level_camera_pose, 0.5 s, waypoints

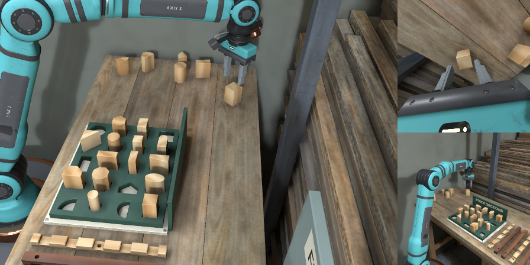R 138 688 1039, 0 100 -1, -68 0 73, 49. Camera 791, 3 67 75, 100 -4 0
R535672510500600499432500573049

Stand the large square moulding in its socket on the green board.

R536685511500600500430500572049
